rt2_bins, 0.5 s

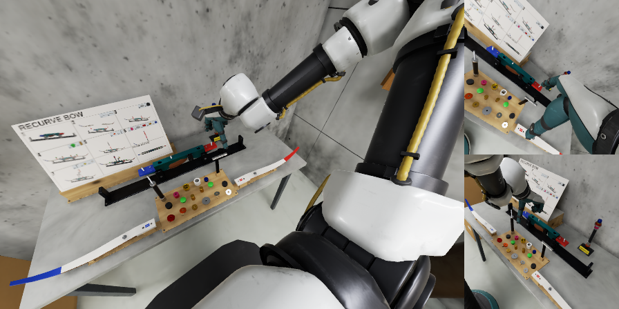R 443 -248 390, 0 1 -100, 100 0 0, 96, tips 15 -12 123, 23 106 124, 6 106 125, -10 40 66, -21 39 60. Base. Head -34 47. Camera 59 -53 756, 56 -38 -73, -57 -82 0

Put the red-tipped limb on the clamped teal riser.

0 128 128 128 128 128 128 0 128 128 128 128 128 128 128 128 128 128 128 128 128 128 128 161 63 131 128 128
